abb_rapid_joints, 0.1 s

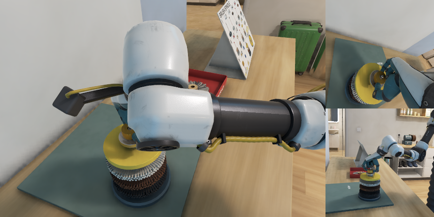R joints 28 10 79 -26 -93 66, 519 -402 951, 1 0 -100, 27 -96 0, 20, tips 17 23 106, 17 70 108, 6 45 62, -10 43 56, -22 42 51. Torso joints 435. Base. Camera 513 -91 1250, -15 -77 -62, -97 24 -6
MoveAbsJ [27.7,9.9,79.4,-26.0,-93.2,66.4], vmax, fine, tool0;
g_MoveTo 19.7;
Set_thumb [17.0,22.9,106.4];
Set_index [17.3,70.0,108.0];
Set_middle [6.3,45.3,62.4];
Set_ring [-10.0,42.5,56.0];
Set_little [-21.8,41.5,50.7];
Set_torso [435.4];
Set_base [0.0,0.0,0.0];

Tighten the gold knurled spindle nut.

MoveAbsJ [37.4,7.5,63.1,-31.7,-104.1,91.3], vmax, fine, tool0;
g_MoveTo 4.7;
Set_thumb [17.3,32.0,103.3];
Set_index [18.1,59.4,103.6];
Set_middle [6.3,45.0,62.6];
Set_ring [-10.1,42.7,55.7];
Set_little [-21.4,41.5,50.7];
Set_base [0.1,0.1,0.0];
